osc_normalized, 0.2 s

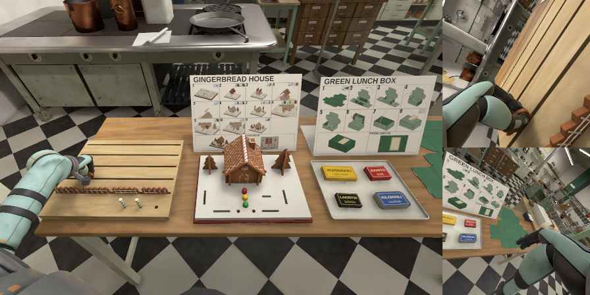R 395 -384 1277, -1 0 -100, 91 -42 -1, 81, tips 13 -10 103, 18 89 104, 3 90 105. L 331 634 899, -2 21 -98, -94 -35 -5, 1, tips 13 -31 105, 18 -45 106, 3 -46 105. Base. Camera 84 31 1486, 65 27 -71, 37 -93 -1

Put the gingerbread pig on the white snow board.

[0.000, 0.000, 0.000, 0.000, 0.000, 0.000, -1.00, 0.000, 0.000, 0.000, 0.000, 0.000, 0.000, 0.000, 0.000, 0.000, 0.007, -0.020, 0.157, -0.003, 0.006, 0.001, 1.00, 0.000, 0.000, 0.000, 0.000, 0.000, 0.000, 0.000, 0.000, 0.000, 0.000, 0.000, 0.000]
